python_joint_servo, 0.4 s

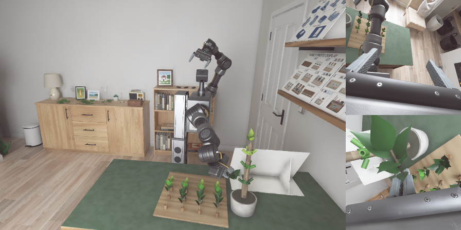R joints 2 110 -54 46 -26 92 -66, 265 -797 1045, 43 51 -75, -31 -69 -65, 5. L joints 154 -6 -38 77 -59 43 159, 29 -176 1532, -32 -74 -59, -93 13 35, 110. Torso joints 693. Base. Camera 211 -1751 1627, -21 93 -29, 97 23 1
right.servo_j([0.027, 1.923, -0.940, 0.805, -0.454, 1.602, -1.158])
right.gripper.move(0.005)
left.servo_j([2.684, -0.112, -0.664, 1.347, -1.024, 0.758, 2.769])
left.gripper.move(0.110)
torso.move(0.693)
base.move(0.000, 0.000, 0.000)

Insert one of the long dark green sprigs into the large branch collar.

right.servo_j([-0.464, 1.836, -0.371, 0.607, -0.164, 1.589, -0.800])
right.gripper.move(0.000)
